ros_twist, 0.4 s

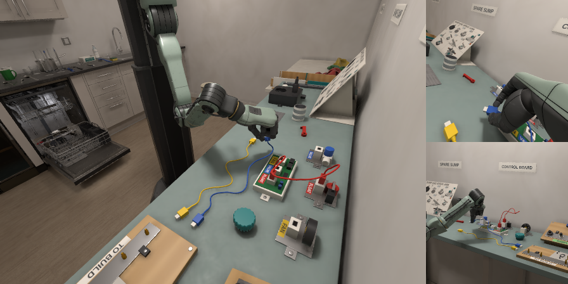R 608 130 79, 2 36 -93, 63 72 30, 6, tips 20 37 148, 21 71 150, 8 54 76, -14 52 68. Base. Camera 1008 -336 459, -72 42 -56, 54 84 -6

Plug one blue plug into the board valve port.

twist: {linear: {x: 0.047, y: -0.041, z: 0.019}, angular: {x: -0.24, y: -0.55, z: 0.43}}
gripper: {position: 0.000}
thumb: {thumb_x: 0.002, thumb_y: 0.004, thumb_z: 0.000}
index: {index_x: 0.000, index_y: -0.001, index_z: 0.001}
middle: {middle_x: 0.000, middle_y: 0.000, middle_z: 0.000}
ring: {ring_x: 0.000, ring_y: 0.000, ring_z: 0.000}
cmd_vel: {linear: {x: 0.000, y: 0.000}, angular: {z: 0.000}}
